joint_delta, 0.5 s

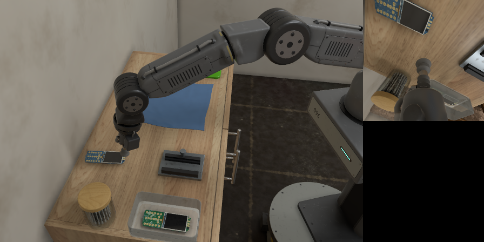R joints 2 68 8 45 -9 57 -107, 754 12 73, 19 0 -98, -91 -37 -17, 40. Torso joints 490. Base. Camera 699 586 720, -12 -71 -69, -99 17 0

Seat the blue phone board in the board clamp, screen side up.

R533578504369502522461500 B500500500
